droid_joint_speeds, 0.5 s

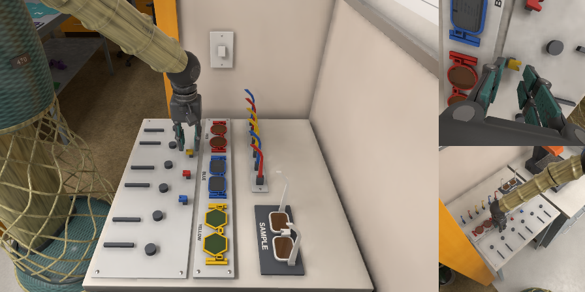R joints 120 8 42 104 -63 -46 -37, 673 58 45, 0 0 -100, -95 -33 0, 32. Torso joints 735. Base. Camera 990 -554 592, -26 72 -64, 94 34 0

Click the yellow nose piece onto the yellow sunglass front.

[-0.02, -0.01, -0.02, -0.01, -0.02, 0.03, 0.01, 0.71, 0.000, 0.000, 0.000, 0.000]
